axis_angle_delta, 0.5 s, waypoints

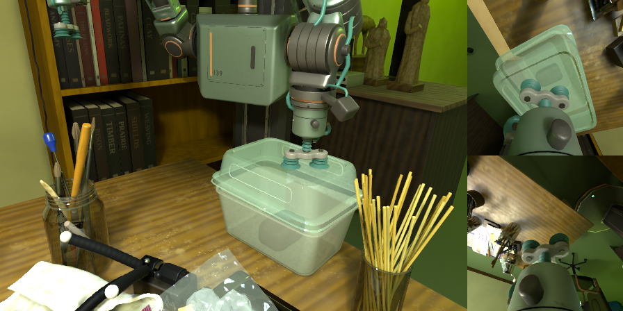R 614 -146 350, 6 16 -99, -92 -38 -12, 40. L 611 370 164, 0 0 -100, 50 -86 0, 0. Camera 1133 497 394, -83 -41 -37, -45 89 2

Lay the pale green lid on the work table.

right position: -0.1 0.1 5.2
left position: 0.0 0.1 5.4; rotation: -0.54 -0.75 -0.39 0.1
